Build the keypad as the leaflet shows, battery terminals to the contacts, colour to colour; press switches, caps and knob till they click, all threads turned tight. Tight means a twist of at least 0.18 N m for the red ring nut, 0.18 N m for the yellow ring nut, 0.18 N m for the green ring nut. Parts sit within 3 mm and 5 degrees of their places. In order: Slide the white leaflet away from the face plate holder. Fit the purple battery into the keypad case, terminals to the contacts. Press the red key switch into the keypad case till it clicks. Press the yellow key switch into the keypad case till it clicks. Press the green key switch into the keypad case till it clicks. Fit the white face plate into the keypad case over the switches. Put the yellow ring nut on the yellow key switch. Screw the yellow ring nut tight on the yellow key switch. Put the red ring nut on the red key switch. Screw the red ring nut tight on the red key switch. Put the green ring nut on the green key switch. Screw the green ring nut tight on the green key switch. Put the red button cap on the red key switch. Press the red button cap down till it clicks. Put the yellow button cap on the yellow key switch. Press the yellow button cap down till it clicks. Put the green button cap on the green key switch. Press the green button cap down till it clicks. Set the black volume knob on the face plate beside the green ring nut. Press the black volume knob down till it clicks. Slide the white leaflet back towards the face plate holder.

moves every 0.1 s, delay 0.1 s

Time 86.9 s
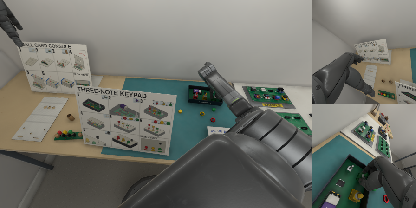C552 R593649384500600501599500486005t515533624i516561625m507545562r490543556l478542551e592601313 L402541351500600500558500418096t515512623i521394624m504394625r487393622l472396602e408546275 E465552

R500519499
R501501501500500500500
hold
hold
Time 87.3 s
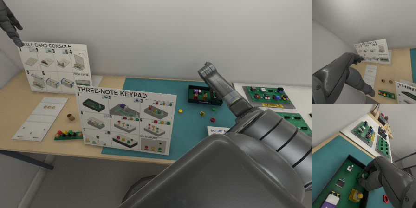C552 R593649384501600501599500486006t515532624i516561625m507545562r490543556l478542551e592601312 L402541351500600500558500418096t515512623i521394624m504394625r487393622l472396602e408546275 E465552

R501502501500500500500
hold
R501502501
R500499500
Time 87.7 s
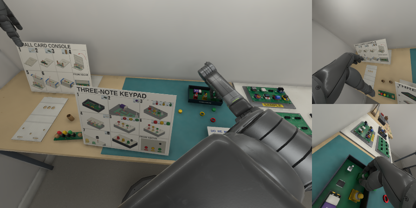C552 R593649384501600501599500486006t514532624i516561625m507545562r490543556l478542551e592601312 L402541351500600500558500418096t515512623i521394624m504394625r487393622l472396602e408546275 E465552

hold
hold
hold
R501501501t502520493i503481493
R501501501500499500500t501505499i501495499
